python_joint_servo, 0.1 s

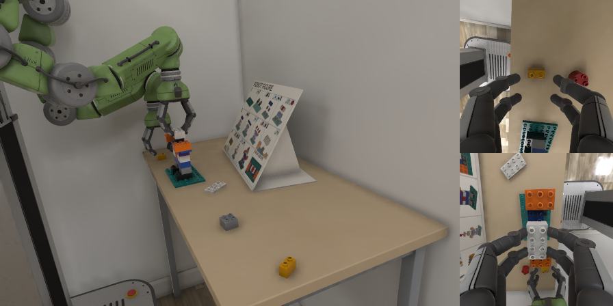R joints -29 -37 83 65 121 146 -30, 381 -33 155, 0 0 -100, -100 0 0, 24, tips 19 -19 146, 18 22 146, -18 21 146, -18 -19 145. L joints -6 -25 28 107 126 140 -41, 351 171 46, 0 0 -100, 99 13 0, 51, tips 18 33 147, 18 -33 147, -18 -33 147, -18 33 146. Torso joints 726. Base. Camera 199 -948 363, 34 89 -31, 92 -38 -8
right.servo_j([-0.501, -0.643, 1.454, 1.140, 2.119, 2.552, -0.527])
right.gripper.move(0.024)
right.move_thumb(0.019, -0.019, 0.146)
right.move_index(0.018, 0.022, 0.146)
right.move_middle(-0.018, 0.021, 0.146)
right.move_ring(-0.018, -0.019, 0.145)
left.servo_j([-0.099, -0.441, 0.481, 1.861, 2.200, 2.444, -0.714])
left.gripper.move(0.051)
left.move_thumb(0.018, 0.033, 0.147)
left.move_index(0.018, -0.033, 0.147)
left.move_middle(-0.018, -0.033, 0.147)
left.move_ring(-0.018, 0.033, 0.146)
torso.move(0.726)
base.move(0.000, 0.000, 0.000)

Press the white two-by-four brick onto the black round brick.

right.servo_j([-0.506, -0.632, 1.461, 1.115, 2.105, 2.556, -0.541])
right.gripper.move(0.010)
right.move_thumb(0.019, 0.013, 0.128)
right.move_index(0.018, -0.025, 0.116)
right.move_middle(-0.018, -0.025, 0.116)
right.move_ring(-0.018, 0.024, 0.118)
left.move_thumb(0.018, 0.034, 0.147)
